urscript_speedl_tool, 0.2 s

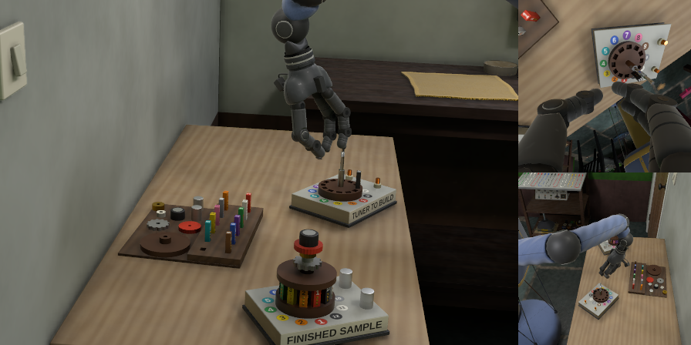R 154 548 1723, 31 95 -2, 71 -22 67, 21, tips 0 -14 177, 15 20 178, -15 39 178. Base. Camera 718, 1 33 94, 100 -4 0

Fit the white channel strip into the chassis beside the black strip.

speedl(in_tool([0.063, -0.131, -0.012, -0.34, 0.30, -1.58]), a=5)
rq_move(219)
set_thumb([0.000, 0.000, 0.000])
set_index([0.000, 0.000, 0.000])
set_middle([0.000, 0.000, 0.000])
set_base([0.000, 0.000, 0.00])
